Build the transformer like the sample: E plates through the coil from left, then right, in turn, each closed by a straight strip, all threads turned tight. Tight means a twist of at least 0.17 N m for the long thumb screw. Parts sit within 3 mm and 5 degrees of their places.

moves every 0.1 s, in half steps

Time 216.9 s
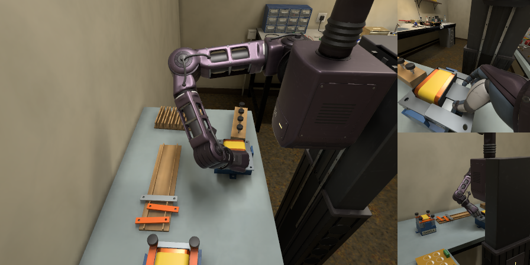C541 R533640380503582557600501494025t512513605i512565606m506537553r491536547l482535542e492569406

Rt501495500i501505500m500499504r500500501l500499503
Rt500497500m500499506r500498505l501497503
Rt500499500i500501500m500499506r500499504l500499504
Rt500501500m500500505l500500502
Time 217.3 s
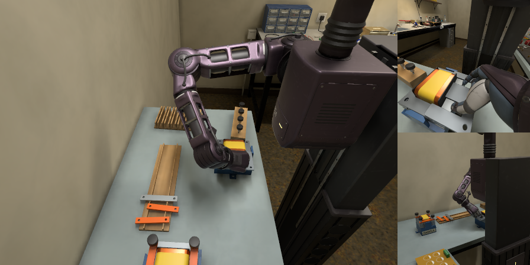C541 R533640380503582557600501494031t513509605i513569606m506536559r491534551l482533546e492569406

Ri500499500r500499503l500500501
Rl500500501
Rr500499503
R500498498m500500501l501500501
R501486496l501500501e499484494
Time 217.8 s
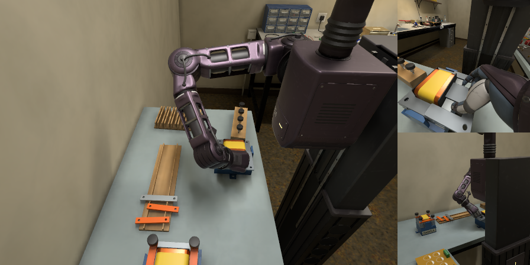C541 R533640380503582557600501494030t513510605i513569606m506536562r491533555l482533548e492569406

R502474490l500500501e498472489
R501474474500500498500l500500501e500492488
R500484459l500500501e503520484
R499496445e505526466
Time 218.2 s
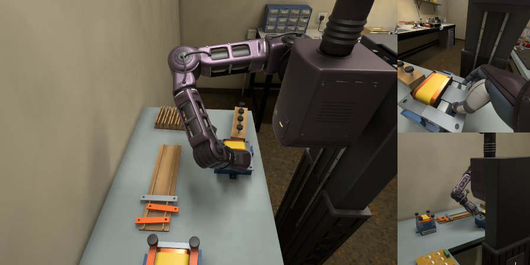C541 R533636376503582557600500494030t513510605i513569606m506536562r491533555l482533549e492568403

R498506438
R498514449l501500501
R498522467
R501526494
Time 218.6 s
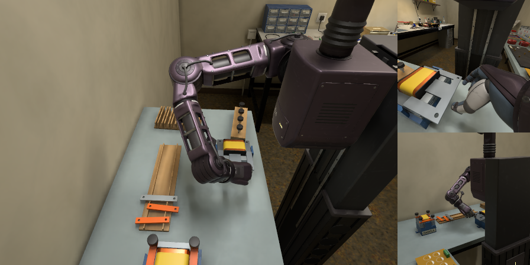C541 R533638366503582557600500494030t513510605i513569606m506536562r491533555l482533550e493572395

R503522515l500499500
R502512529e499514528
R504504533e497510536
R503500535e497504536
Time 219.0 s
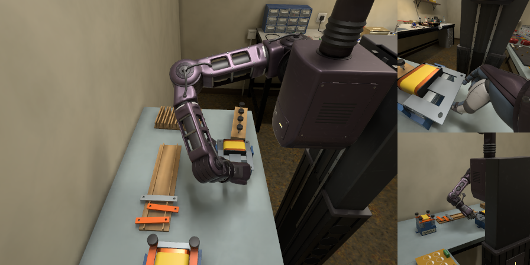C541 R533641370503582557600500494030t512510604i512569606m506536562r491533555l482533550e493575399

R503500537
R503500537e496482522
R503500535e495472513
R503502525e496476507
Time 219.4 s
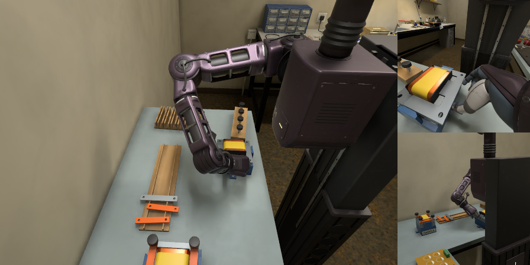C541 R533641377503582557600500494030t512510604i512568606m506536562r491533555l482533550e492572404

R503504515e498482502
R500504508
R501502506
hold
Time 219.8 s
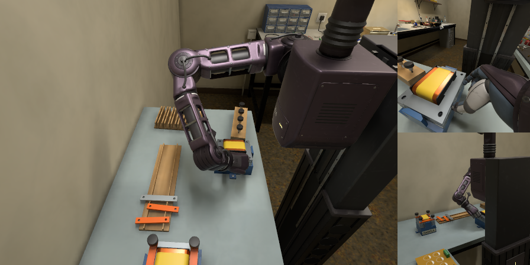C541 R534642380503582557600500494030t512510604i512569605m506536562r491533555l482532550e492569404

R502500502t501500500
R502488492
R500472480e500492492
R500448469e499486496
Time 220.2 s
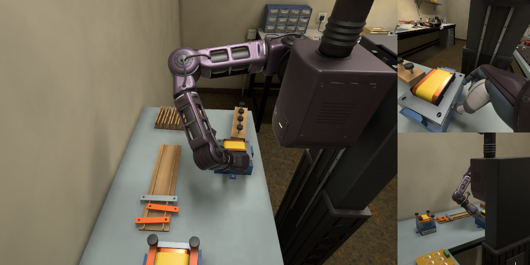C541 R533639378503582557600500494030t513510605i512569606m506536562r491533555l482532550e492568404

R498432467e499478496
R501434474
R502450482
R502472490
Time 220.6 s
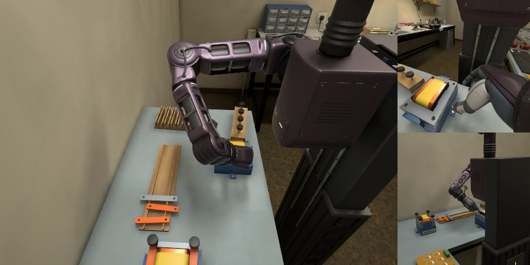C541 R533628373503582557600500494030t513510605i513568606m506536562r491533555l482532550e492563403

hold
hold
hold
R479504494498514502500t500505500i500495500e498484508
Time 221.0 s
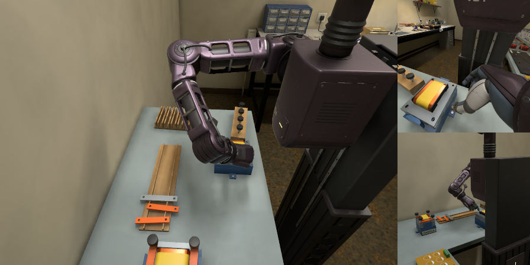C541 R533626373503582557600500494030t513510605i513568606m506536562r491533555l482532550e492562403

R455508489494528501500
R426512483487546502500t499505500i500495500
R408516480485556503500t499504500i500495500
R398516478483562505500t500504500
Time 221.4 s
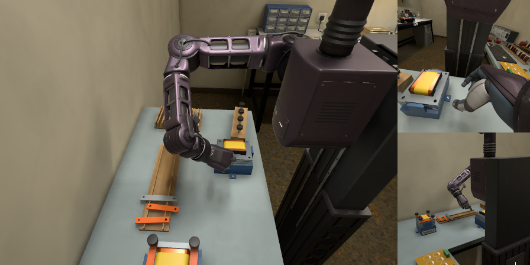C541 R518629369519586547593500463020t512516605i513561606m506536562r491533555l482532550e492562411

R396516478484564507500t500502500i500496500
R399516476484564511500t501507498i501491498m500500499r500501499l500500499e503492535
R401518476486564511500t500501500i500499500m499500500r500500501l500500501
R401516476487564514500i500502500r500500501
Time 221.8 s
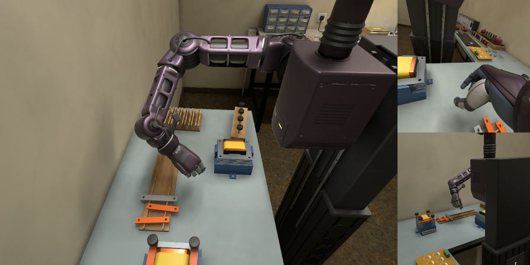C541 R498632364530592526568499426014t513520604i513557605m505536562r491534555l482532550e493562419

R401516476487566514500l501500501
R401516476489566516500
R403518475491564516500
R405518475493564517500
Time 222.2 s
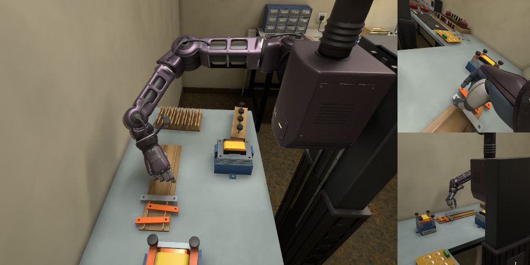C541 R481635360529595508535498406016t513519605i513559605m505536562r491534556l482533550e494566424

R409518474495562517500
R427522477497552516500
R447532481500540512500
R474544487498524508500
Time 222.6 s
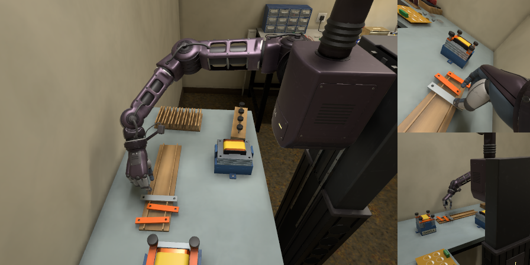C541 R464641355520598497498497400016t513519605i513559605m505536562r491534556l482533550e494569423

R494550491499512504500
R505536493500504502500
R507516495
hold
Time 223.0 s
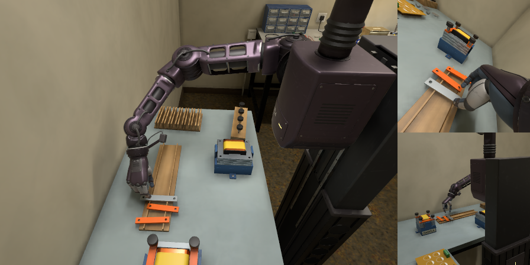C541 R464647354519598496494497400016t513519605i513559605m505536562r491534556l482533550e494573422

hold
hold
R500498498
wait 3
R505518497
R509538496
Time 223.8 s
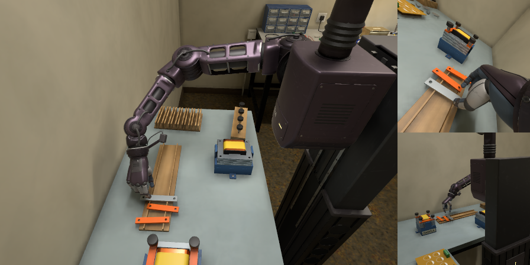C541 R464648354518598496495497400016t513519605i513559605m505536562r491534556l482533550e494574422

R511546496
R509540498
R507524497
hold
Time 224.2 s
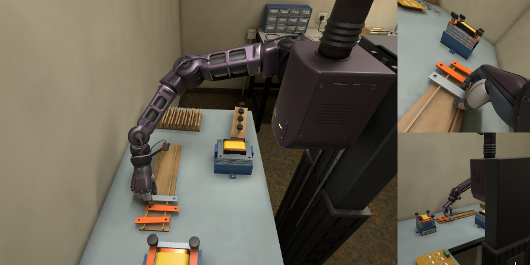C541 R466656354519598496494497400016t513519605i513559605m505536562r491534556l482533550e495580420

hold
R502500498t500506500i500496500
hold
Rt500506500i500496500
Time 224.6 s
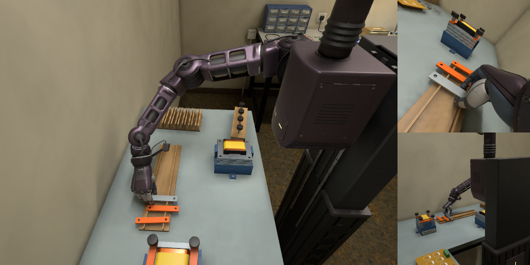C541 R466656354519598496495497400011t513523605i513556605m505536562r491534556l482533550e495580420

Rt500505500i500496500
Rt500505500i500496500
Rt500503499i500497499
Rt501508497i501492497m501500498r500500498l500500498
Rt501513495i502486495m501500497
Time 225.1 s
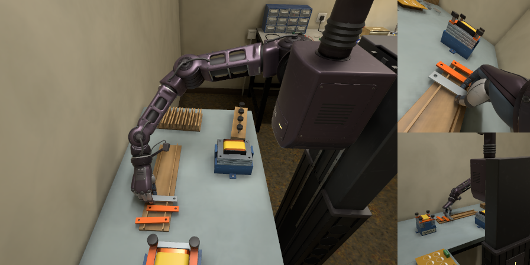C541 R466656354518598496495497400007t513526605i513554605m505536562r491534555l482533550e495580420

Rt501514495r500500497l501500498
Rm500500497l501500498
Ri502486496r500500498
Rm500500497r500500498l500500498
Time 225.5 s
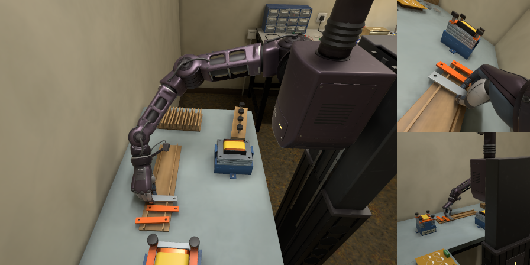C541 R466656354518598496495497400006t512526604i513554605m506536558r492533553l483533548e495580420

Rr500500498l500500498
hold
R502496498m500500497r500500498l500501498
R502476498
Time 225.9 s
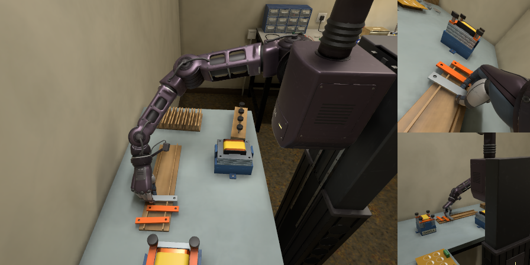C541 R466656354519598496495497400006t512526604i513554605m506536555r492533550l482533545e495580420

R502450498
R500424498500502500500m500501499r500501498l500501499
R502408498
R502402498
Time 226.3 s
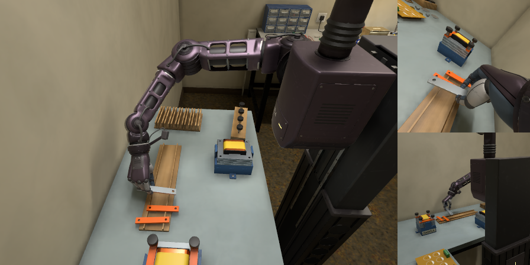C541 R466641354518598496494497400006t512526604i513554605m506537553r492534548l482534544e494569423

R502402498
R503412496
R503426496t503513496r500501499l500501499
R502456498
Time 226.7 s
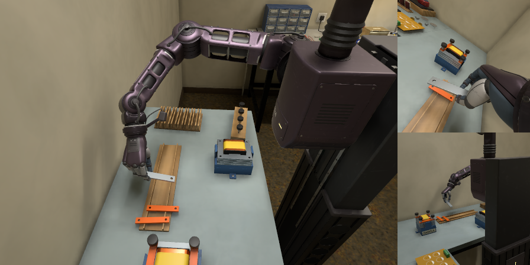C541 R466625354518598495494497400007t513526604i513554605m506537553r492535547l482535543e494557426

hold
hold
hold
hold
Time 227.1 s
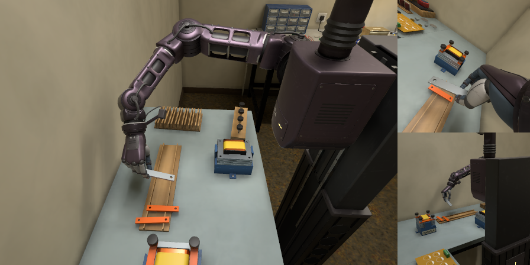C541 R466624354519598495494497400007t513526604i513554605m506537553r492535547l481535543e494556426

hold
R503498496
hold
hold
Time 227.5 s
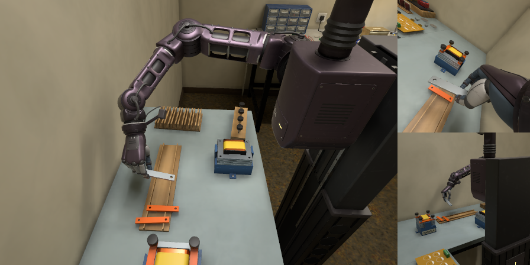C541 R466624354519598495494497400007t513526604i513554605m506537553r492535547l481535543e494556426

hold
R500490492487502502500
R494478487474504507500
R483462484460512515500
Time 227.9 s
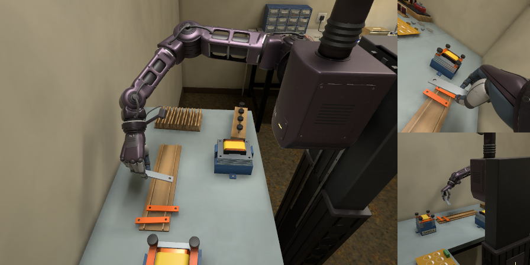C541 R465621352516598484492485401007t513526604i513554605m506537553r492535547l481535543e495558429

R469450490451520519500
R455446503450530525500t501514496r500501500
R445450520456538528500
R439458541470546527500
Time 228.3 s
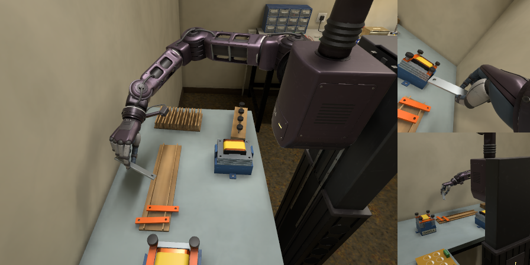C541 R454611353492589454478454414007t513526604i513553605m506537553r492536547l481535543e500565441

R437470559481552523500
R444486577495552517500
R456504587504550511500
R474518591514544503500
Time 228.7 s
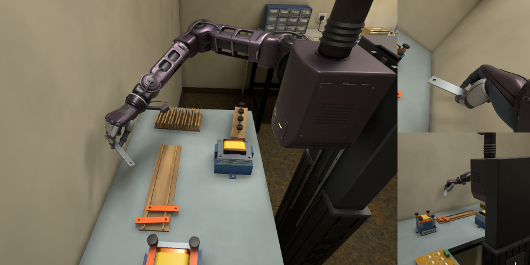C541 R444609366470585457458447426007t513526604i513553605m506537553r492536547l481535543e505562451

R490530592521538496500
R508536591527530487500
R523540588528524481500
R534538574527516479500
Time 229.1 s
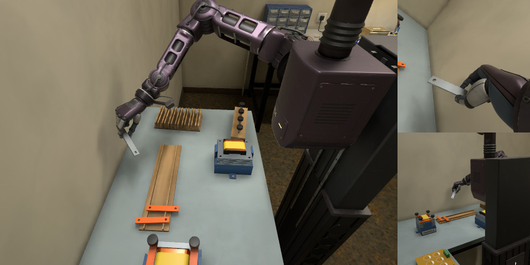C541 R445617387469593480437465431007t513526604i513553605m506537553r492536547l481535543e508547452

R541536559525508478500
R542530547520504480500
R540524536516500481500
R540518526511496484500
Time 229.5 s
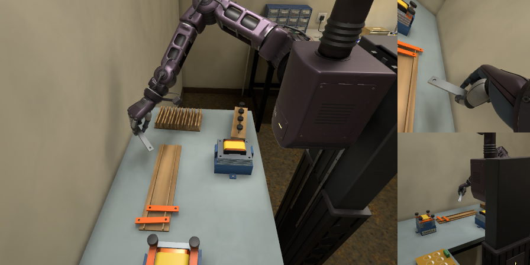C541 R453623397482598493432482429007t513526604i513553605m506537553r492536547l482535543e510539452

R538514522509494484500
R537514520509496485500
R539514518509494484500
R544512517509492483500
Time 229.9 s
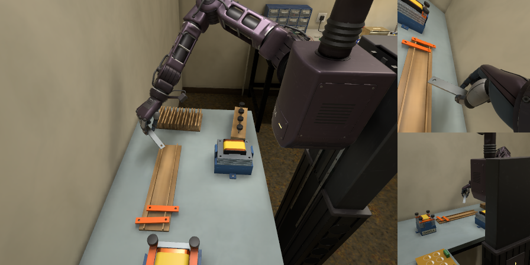C541 R460627402492600498433493426007t513526604i513553605m506537553r492536547l481535543e513540456

R548510518508490481500
R550510516506488481500e521510529
R564512517506484479500e533534547
R584510517503478472500e550558565
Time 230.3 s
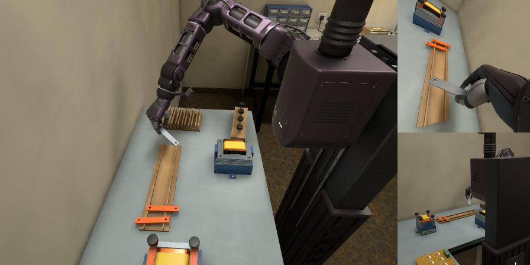C541 R472629406506600502440505420007t513526604i513554605m506537553r492536547l481535543e517543461

R600504520500470467500e560570567
R605494517496466467500e560568557
R606486511492464468500e555550543
R605480506486462469500
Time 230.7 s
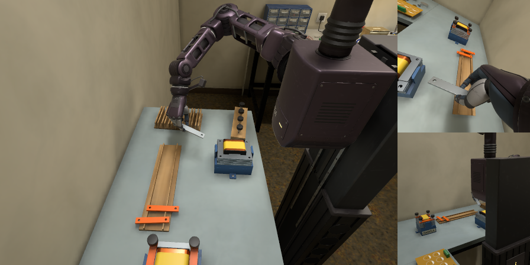C541 R493628409527596503462513408007t513526604i513554605m506537553r492536547l482535543e528555473

R604470502479460471500
R600464501475460473500
R586462501476464479500
R567468499479470484500
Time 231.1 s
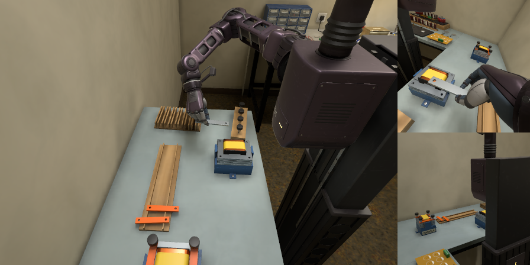C541 R510622410541591497485503401007t513526604i513554605m506537553r492536547l482535543e537559478

R541492498486482489500
R519524498e498508500
R505550495498498498500e483512493
R503564495
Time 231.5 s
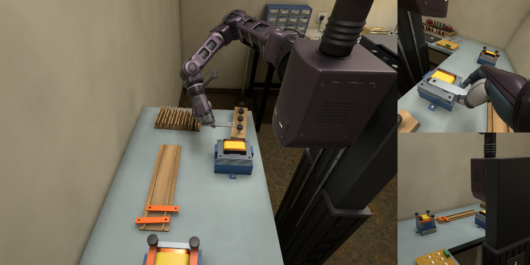C541 R515626409545589494494497400007t513526604i513554605m506537553r492536547l482535543e537560478

R504562493
R506552491
R505534493
hold
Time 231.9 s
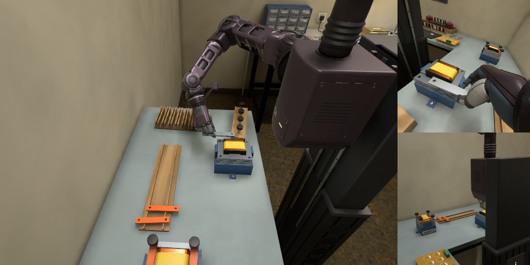C541 R516635408545589494494497400007t513526604i513554605m506537553r492536547l482535543e534565476

hold
R500498498
hold
hold
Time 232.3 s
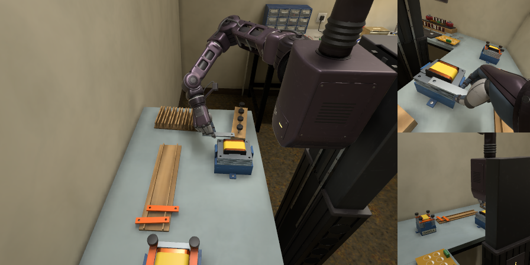C541 R516635408545589494494497400007t513526604i513554605m506537553r492536547l482535543e534565476

hold
hold
hold
R498498498
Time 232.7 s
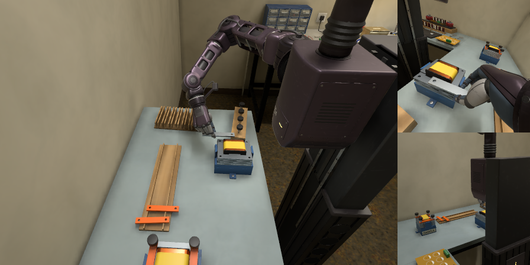C541 R516635408545589494494497400007t513526604i513554605m506537553r492536547l482535543e534565476

hold
hold
hold
R503510495500502500500
R504522489500504498500
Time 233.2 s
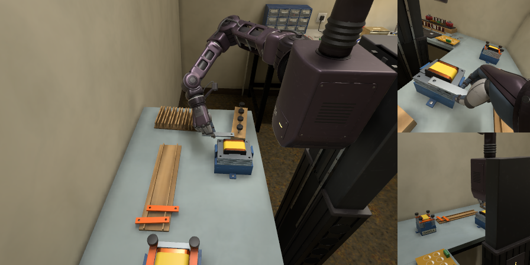C541 R516635408545589494493497400007t513526604i513554605m506537553r492536547l482535543e534565476

R505528487
R502524490t501510497i501489496
R501516494t500503499i500496499
Rt500499500i500501500
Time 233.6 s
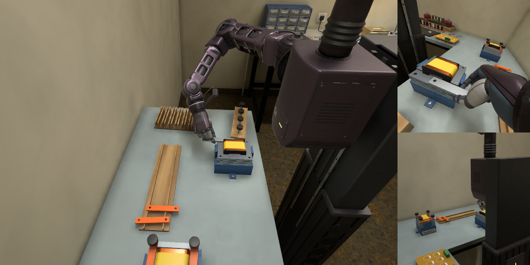C541 R516641407546589494492497400007t513525604i513554605m506537553r492536547l482535543e532568475

Rt500497500i501503500
Rt500496500i500505500
Ri500504500
Rt500497500i500502500m500500502r500500501l500500501
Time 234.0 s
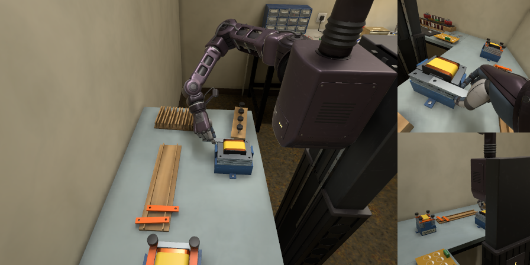C541 R516641407546589494492497400013t512521604i513557605m506537553r492536547l482535543e532568475

hold
Ri500502500r500500501
Rr500499501
Rl500499501
Ri499503501
R500498498
R500486498i499504501
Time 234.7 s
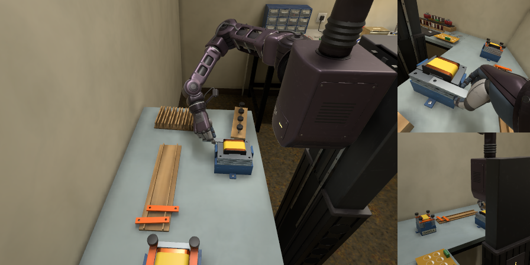C541 R517641407546589494492497400015t512520604i513557605m506537555r492535549l481534544e532568475

R496476499i500504501
R481474504i500501500m500499502r500500501l501500501
R461482511i500499500m500499504r500500503l501499503e487490493
R439492519m500500505r500500503e476492487
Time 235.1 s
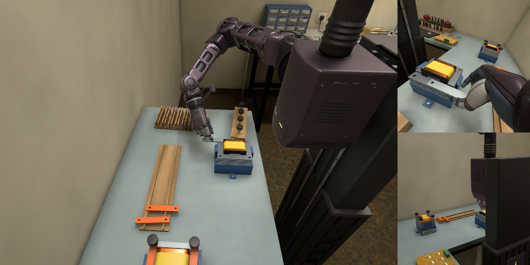C541 R513637408546589494492497400016t512520604i513560606m506536557r492535550l482534546e532566475

R430500525m500500504r500500503l500500502e469498482
R443512519m500500503r499500503l500500501
R465520511500500500500l500500501
R491522504r500500502l500500501
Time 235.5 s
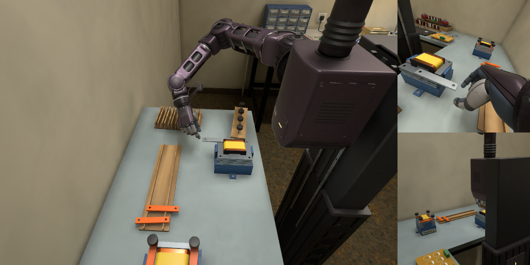C541 R502638412546588493492497400016t512520604i513560606m506536561r491535554l482534548e526567471

R513518498l500500501
R533512496m499500501l500500501
R548504495r500499501
R554500494
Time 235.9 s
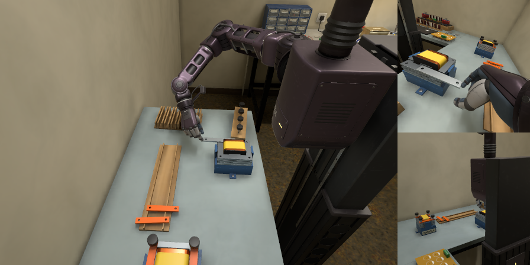C541 R506641412546589493492497400015t512520604i513560606m505536562r492534555l482534549e529568473

R554498496i500499499
R548498495
R540498496
R529500496
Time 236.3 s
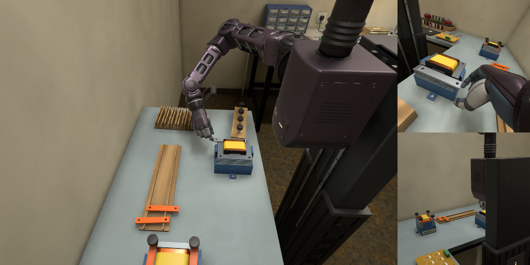C541 R516641411546589493492497400015t512520604i513559605m505536562r492534556l482534549e534568476

R519500498e511494506
Re500494500
R500498500
R491498506
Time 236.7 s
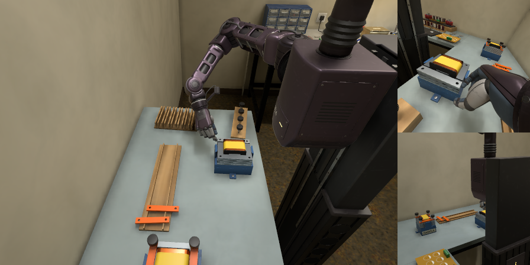C541 R518641411546589493492497400015t512520604i513559605m505536562r492534556l482534549e535567477

R485498515
R497500528
R518500534
R550500526
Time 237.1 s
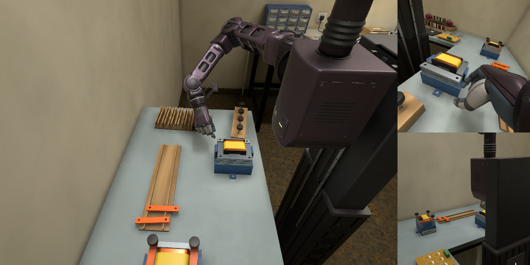C541 R518641416546589493492497400015t512520604i513559605m505536562r492534556l482534549e538567478

R573500514
R581500502
R573500492
R549500481
